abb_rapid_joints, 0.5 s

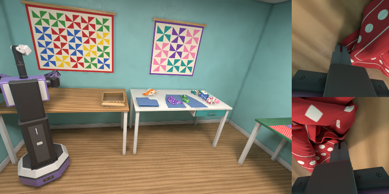R joints 95 16 57 53 -43 -80 0, 638 -157 14, 1 0 -100, 82 -58 0, 3. L joints 98 4 55 63 93 76 -145, 577 26 14, 1 0 -100, 10 -100 0, 3. Torso joints 712. Base. Camera -1706 -70 881, 70 -60 -39, -62 -78 9
T_ROB_R: MoveAbsJ [94.9,15.7,56.8,53.5,-43.0,-80.0,-0.4], vmax, fine, tool0;
T_ROB_R: g_MoveTo 3.3;
T_ROB_L: MoveAbsJ [98.5,4.4,55.2,63.0,93.4,76.2,-145.5], vmax, fine, tool0;
T_ROB_L: g_MoveTo 3.5;
Set_torso [711.7];
Set_base [0.0,0.0,0.0];

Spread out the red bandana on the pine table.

T_ROB_R: MoveAbsJ [94.7,15.3,56.5,53.5,-42.8,-80.1,-0.1], vmax, fine, tool0;
T_ROB_R: g_MoveTo 0.0;
T_ROB_L: MoveAbsJ [97.7,2.9,55.1,60.9,93.5,77.0,-146.2], vmax, fine, tool0;
T_ROB_L: g_MoveTo 0.0;
Set_base [-0.1,0.0,0.0];
